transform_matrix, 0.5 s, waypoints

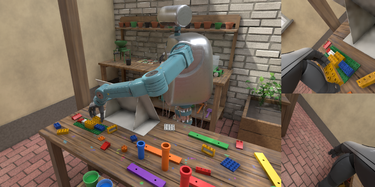R 98 -580 216, 0 0 -100, 97 -26 0, 96, tips 15 -12 123, 21 106 124, 4 106 125. L 540 329 114, 0 0 -100, -81 59 0, 57, tips 15 -12 124, 24 -84 125, 7 -84 125. Base. Camera 224 1212 654, 7 -92 -40, -100 -7 -2
right matrix: 0.259 0.966 -0.001 0.098 0.966 -0.259 -0.001 -0.580 -0.001 -0.001 -1.000 0.216; gripper: 0.096; thumb: 0.015 -0.012 0.123; index: 0.021 0.106 0.124; middle: 0.004 0.106 0.125
left matrix: -0.588 -0.809 0.000 0.540 -0.809 0.588 0.000 0.329 0.000 0.001 -1.000 0.114; gripper: 0.057; thumb: 0.015 -0.012 0.124; index: 0.024 -0.084 0.125; middle: 0.007 -0.084 0.125
base: 0.000 0.000 0.000

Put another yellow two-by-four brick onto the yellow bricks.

right matrix: 0.259 0.966 0.000 0.098 0.966 -0.259 -0.001 -0.580 -0.001 0.000 -1.000 0.215
left matrix: -0.493 -0.870 -0.002 0.599 -0.870 0.493 0.003 0.243 -0.001 0.003 -1.000 0.101; gripper: 0.042; thumb: 0.019 -0.053 0.112; index: 0.022 -0.062 0.122; middle: 0.006 -0.062 0.120
